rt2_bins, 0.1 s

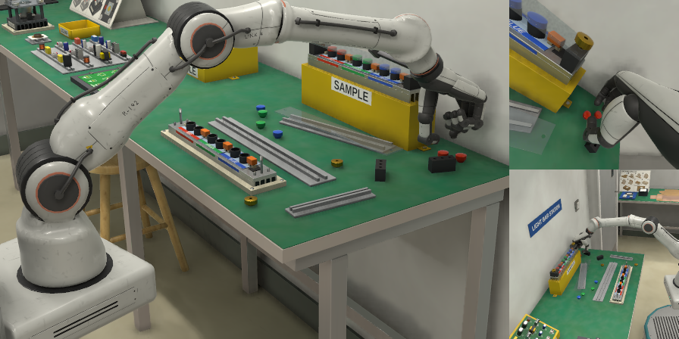R 825 -300 40, 3 0 -100, 97 -23 3, 17, tips 25 40 154, 24 94 156, 9 62 105, -14 57 94, -30 55 84. Base. Camera -604 -1176 688, 64 66 -39, 71 -71 -3

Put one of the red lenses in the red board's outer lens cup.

0 128 128 125 127 128 128 225 128 128 128 128 128 128 128 128 128 128 128 128 128 128 128 128 128 128
